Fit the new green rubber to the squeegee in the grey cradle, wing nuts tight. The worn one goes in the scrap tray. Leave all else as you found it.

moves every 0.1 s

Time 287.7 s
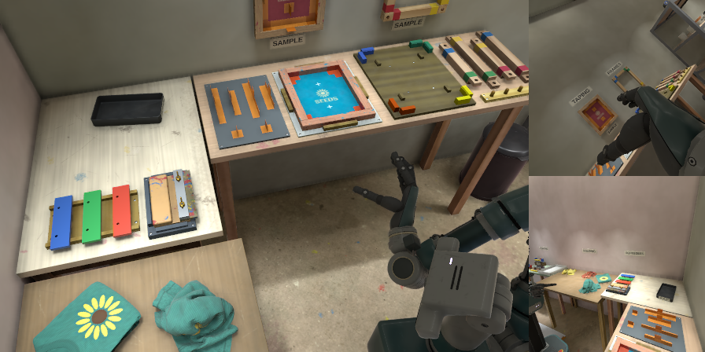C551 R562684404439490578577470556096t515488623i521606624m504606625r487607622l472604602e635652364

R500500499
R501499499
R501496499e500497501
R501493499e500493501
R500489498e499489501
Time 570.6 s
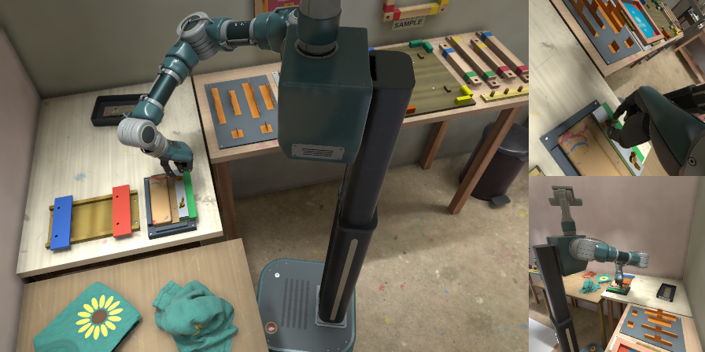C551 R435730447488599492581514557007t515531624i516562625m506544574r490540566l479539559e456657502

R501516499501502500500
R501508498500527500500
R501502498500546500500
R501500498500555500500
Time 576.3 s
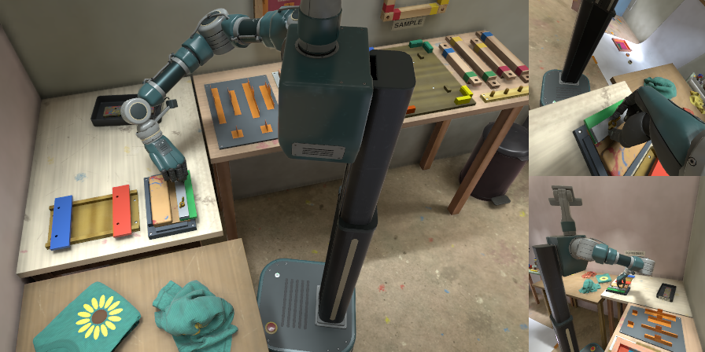C551 R435735447500600501572500431007t512531625i516563625m506544574r490540566l479539559e468661516

R500501499500535501500t507501500
R500501499500535501500t508501500
R500501500499535501500t509501500i498499501
R500501500499535501500t510502500e521495519
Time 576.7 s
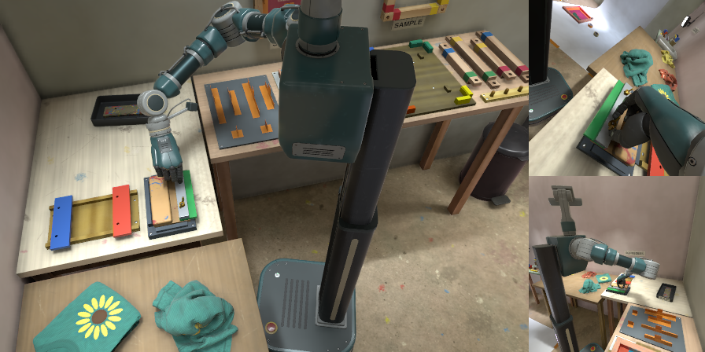C551 R435735447500600501532501405008t511530624i516563625m506544574r490540566l479539559e477661524

R500501500500535501500t511502500i498499500
R500502500501535500500t513502500
R500502500500528500500t514503500
Rt515503499
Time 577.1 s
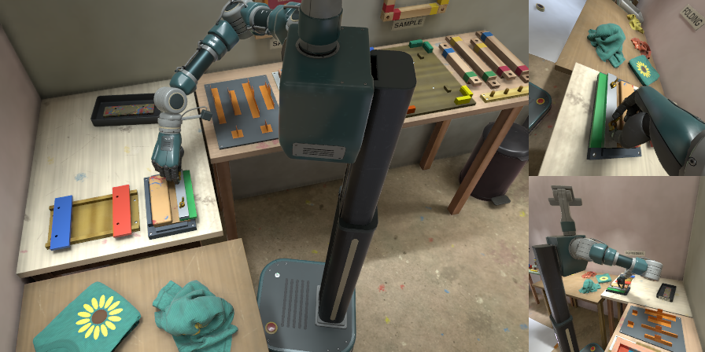C551 R435735447501600500482500402008t509530624i516562626m506544574r490540566l479539559e484659530

Rt517504499i497499499
Rt518504499
Rt519504499
R500501501501491501500t520505499
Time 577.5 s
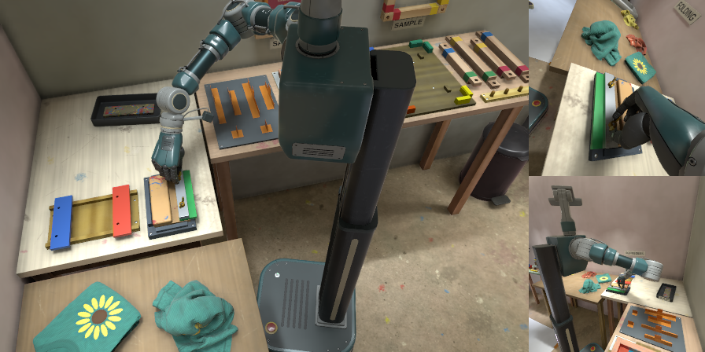C551 R435735447501600500479500402008t509530624i515562625m506544574r490540566l479539559e484659530

R500501501501474501500t521505499
R500501500501461501500t521505499i498499499
R501501500501456501500t519505499
R503501499501455500500e472502476
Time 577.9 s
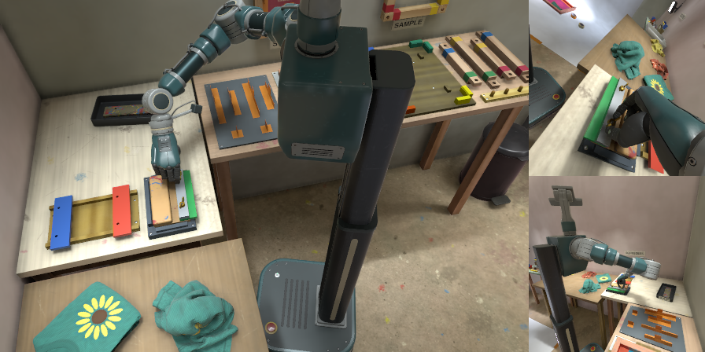C551 R434736447500600500525500403006t521533624i515563625m506544575r490540566l479539559e477660525

R504501499501455500500t511503499
R504501499500466500500t509501499
R503500499500483500500t505501499
R503500500t503500500
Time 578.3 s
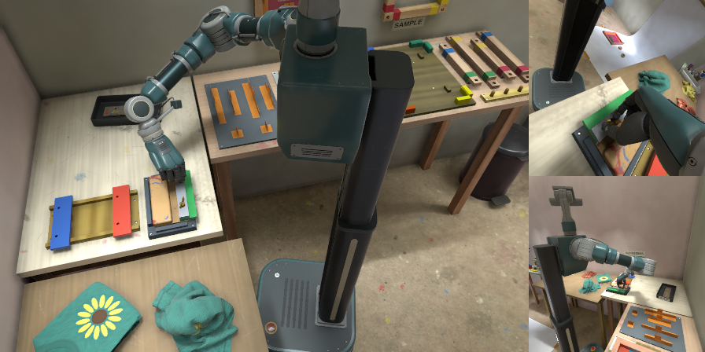C551 R434736447500600500565500424005t528533624i515562625m506544575r490540566l479539559e469661517

R502500500501499500500t501500500i499500500
Rt498500500i500501500
Rt496499500
Rt494493500i500507500
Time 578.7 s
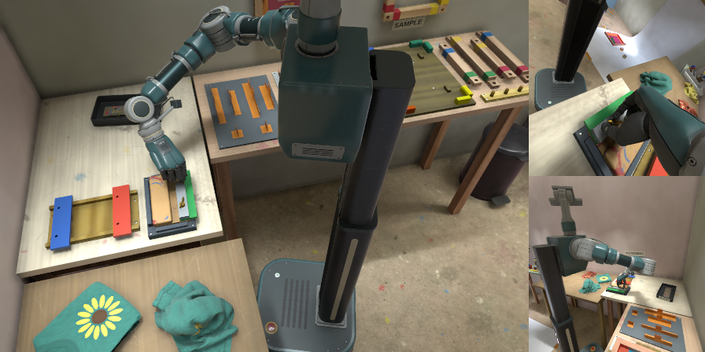C551 R435736448500600500566500425006t528532624i515562625m506544575r490540566l479539559e469661517

R501500499t492485500i500512500
R501500499t489478500i499517501
Rt490476499i499520500
Rt495484500i500520500
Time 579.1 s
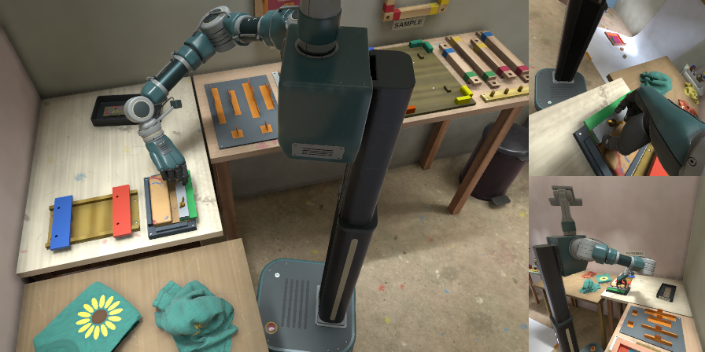C551 R435736447500600500566500425030t518514624i515576626m506544574r490540566l479539559e469661517

Rt498493500
Rt500499500i500504500
Ri500498500
R501494499
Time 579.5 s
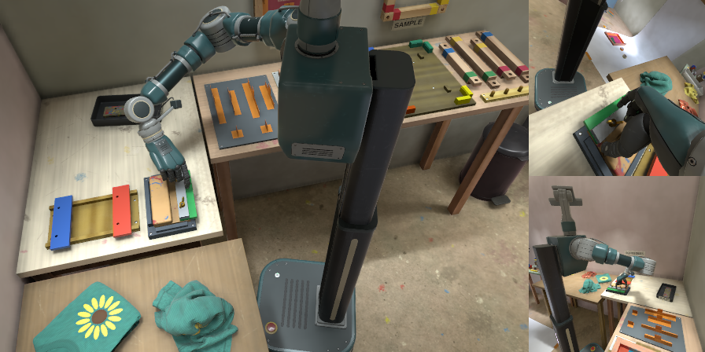C551 R435736447500600500566500425048t515504624i515591625m506544574r490540566l479539559e469661517

R501485499
R501476499499503501500
R501472498498507502500
R501474498497512504500e513488518
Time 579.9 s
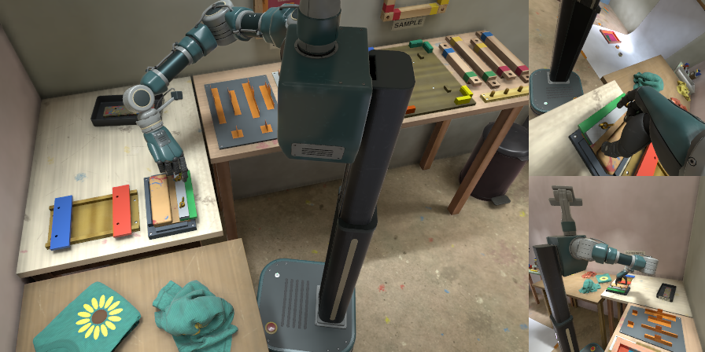C551 R434726447498600499561500421048t514504624i515590625m506544574r490540566l479539559e471658520

R501481498496516505500e516490519
R501487499495518506500e520493520
R501490498495518506500
R501491498495517506500
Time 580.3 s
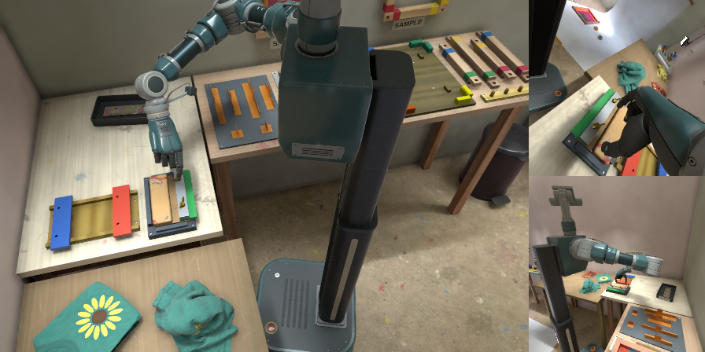C551 R434721447490599495543500409048t514504624i515590625m506544574r490540566l479539559e478654528

R501492497495517506500
R501492498495518506500
R501492497495518506500
R501492497496517506500
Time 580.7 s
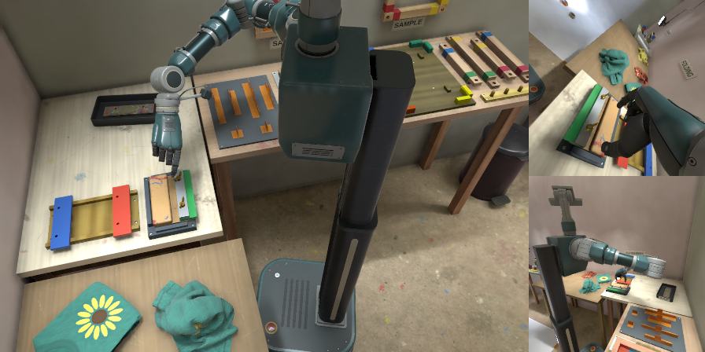C551 R434718446478597492516495401048t515504624i515590625m506544574r490540566l479539559e486653533

R501492497496517506500
R501492497495518506500
R501492497495518506500
R501492497495516506500
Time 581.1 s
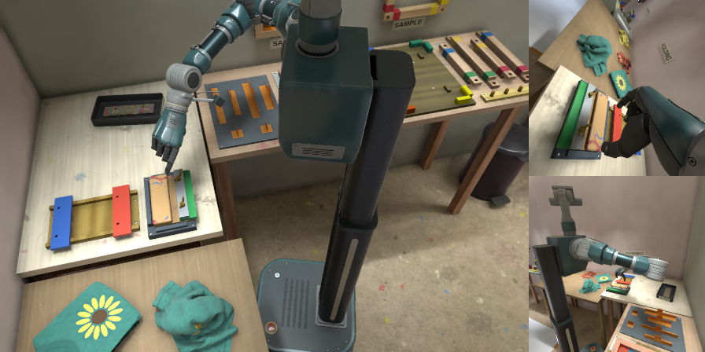C551 R433714445468594492492489401048t514504624i515590625m506544574r490540566l479539559e493652537

R501492497496515505500
R502495497497511504500
hold
hold
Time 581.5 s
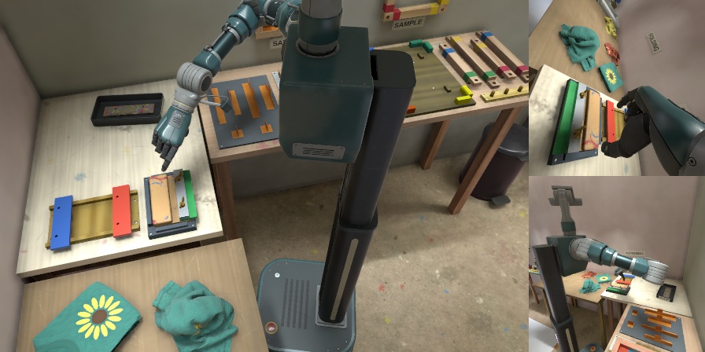C551 R433713445463593493481485403048t515504624i515590625m506544574r490540566l479539559e497654538

R500499499
Re499495501
hold
hold
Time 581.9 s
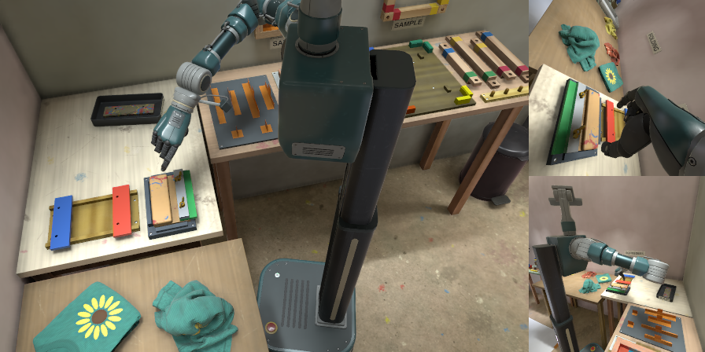C551 R433713445463593493481485403048t515504624i515590625m506544574r490540566l479539559e497653538

hold
hold
hold
hold
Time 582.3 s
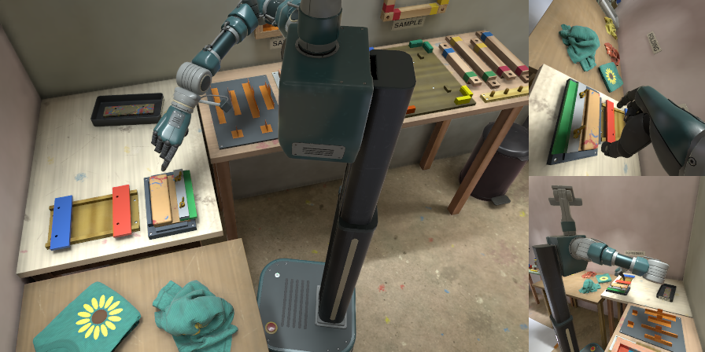C551 R433713445463593493481485403048t515504624i515590625m506544574r490540566l479539559e497653538

hold
hold
hold
hold
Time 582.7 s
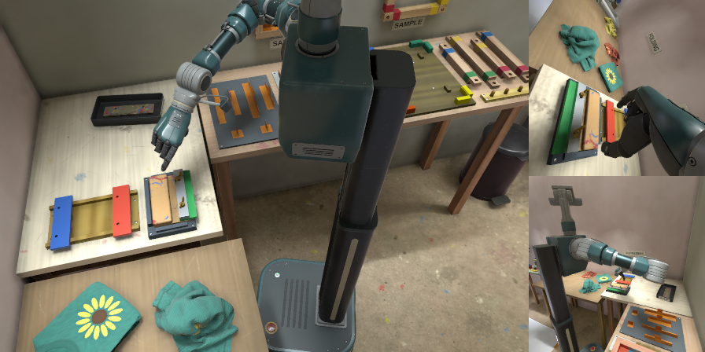C551 R433713445463593493481485403048t515504624i515590625m506544574r490540566l479539559e497653538

done
